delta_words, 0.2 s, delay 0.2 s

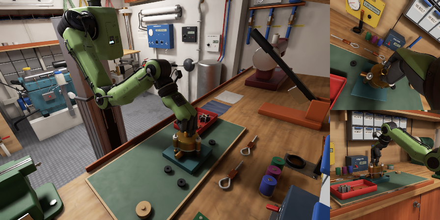R 52 330 441, 4 100 4, 59 0 -81, 7, tips 16 32 124, 17 63 125, 7 45 63, -10 43 56. Camera 1347, -3 48 88, 100 6 0

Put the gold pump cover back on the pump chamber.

R right 0 open 5t500496500i500505500m500500500r500500500
